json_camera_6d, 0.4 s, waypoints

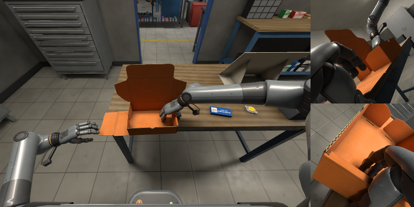R 90 91 680, 8 65 75, -100 5 6, 57, tips 17 11 123, 27 89 124, 6 81 124, -15 76 121. L -321 165 609, 69 21 69, -60 69 39, 58, tips 17 -9 124, 27 -84 125, 6 -84 124, -16 -84 121. Base. Head 0 49. Camera 1391, 0 -66 -75
{"right": {"position": [0.090, 0.091, 0.680], "rotation": [0.003, 0.755, -0.656, -0.997, 0.052, 0.056], "gripper": 0.057, "thumb": [0.017, 0.011, 0.123], "index": [0.027, 0.089, 0.124], "middle": [0.006, 0.081, 0.124], "ring": [-0.015, 0.076, 0.121]}, "left": {"position": [-0.321, 0.165, 0.609], "rotation": [0.399, 0.691, -0.603, -0.605, 0.692, 0.393], "gripper": 0.058, "thumb": [0.017, -0.009, 0.124], "index": [0.027, -0.084, 0.125], "middle": [0.006, -0.084, 0.124], "ring": [-0.016, -0.084, 0.121]}, "base": [0.000, 0.000, 0.000], "head": [0.001, 0.850]}

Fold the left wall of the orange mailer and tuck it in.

{"right": {"position": [0.096, 0.100, 0.691], "rotation": [0.001, 0.755, -0.656, -0.993, 0.080, 0.090], "gripper": 0.054, "thumb": [0.017, 0.011, 0.123], "index": [0.026, 0.081, 0.125], "middle": [0.006, 0.081, 0.124], "ring": [-0.016, 0.076, 0.121]}, "left": {"position": [-0.329, 0.192, 0.612], "rotation": [0.503, 0.640, -0.581, -0.451, 0.768, 0.455], "gripper": 0.058, "thumb": [0.017, -0.009, 0.124], "index": [0.027, -0.084, 0.125], "middle": [0.006, -0.084, 0.125], "ring": [-0.016, -0.085, 0.121]}, "base": [0.000, 0.000, 0.000], "head": [0.002, 0.850]}
